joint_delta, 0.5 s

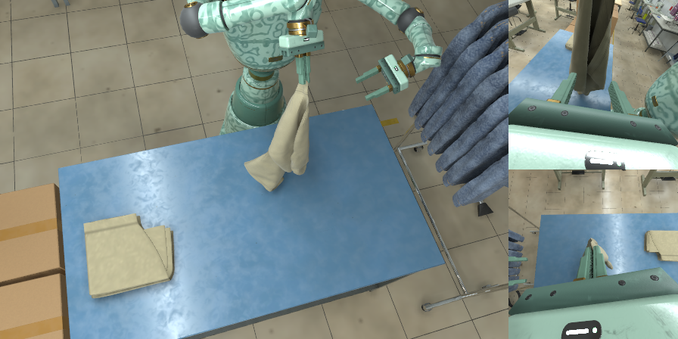R joints 121 20 -78 87 -143 119 12, 531 -77 633, 65 -1 -76, 16 -98 14, 3. L joints 70 48 -47 88 150 -87 153, 507 161 487, 6 -91 -41, -100 -6 -1, 60. Torso joints 447. Base. Camera 1134 -436 1497, -39 16 -91, 27 96 6

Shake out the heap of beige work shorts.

R500499500498500500500501 L500500500499501499499500 B544501502
